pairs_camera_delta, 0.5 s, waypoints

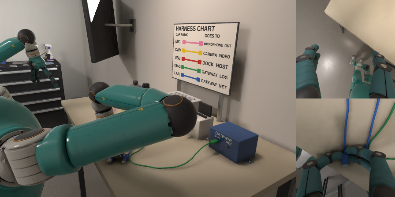R -121 204 749, 14 95 28, 98 -9 -17, 8, tips 0 -15 129, 12 8 130, -12 12 131. L -520 -78 1084, 12 85 52, 89 15 -44, 126, tips 0 75 145, 12 -74 147, -12 -74 147. Base. Camera 432, 0 -95 -31

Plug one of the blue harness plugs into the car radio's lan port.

R: position x=+1 y=-25 z=-8 grip=-8 thumb thumb_x=+0 thumb_y=+5 thumb_z=-2 index index_x=+0 index_y=-3 index_z=-2 middle middle_x=+0 middle_y=-5 middle_z=-2
